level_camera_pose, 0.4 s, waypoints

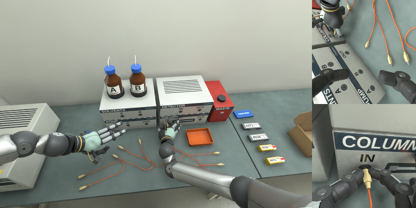R 65 751 507, 6 39 92, 98 -21 3, 3, tips 0 -8 142, 23 82 144, 0 13 146, -23 81 144. L -198 617 313, 56 73 39, -60 68 -42, 39, tips 0 30 129, 23 -100 131, 0 -28 131, -23 -101 131. Base. Camera 799, 0 75 67, 100 0 0
R516688377506539592598479503003t500500500i500500500m500500500r500500500 L450654328556573539440568458039t500500500i500500500m500500500r500500500 B500500500

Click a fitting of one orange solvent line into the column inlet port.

R516687379505539592598479503000t500532478i500499500m500449458 Li500497497r500497497
